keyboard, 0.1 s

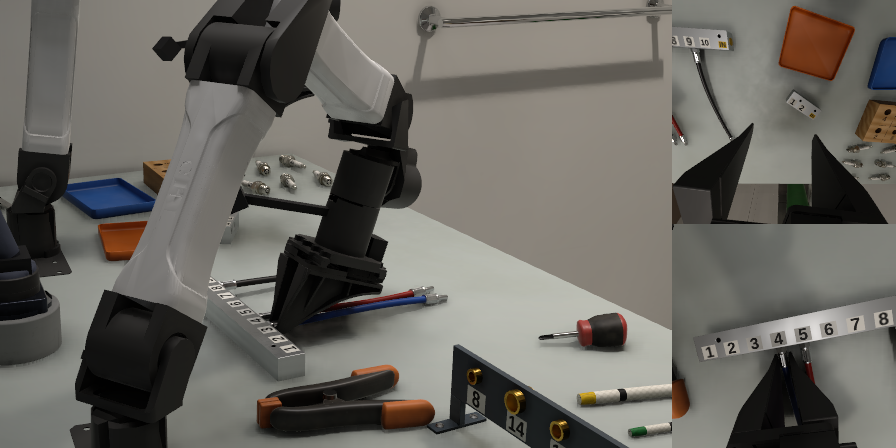R -51 458 1113, -29 94 -16, -47 1 88, 14. L -130 323 1419, -1 100 1, -34 -2 94, 75. Camera 1278, 1 30 95, 100 -2 0

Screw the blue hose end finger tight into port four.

R> r1 w1 z11
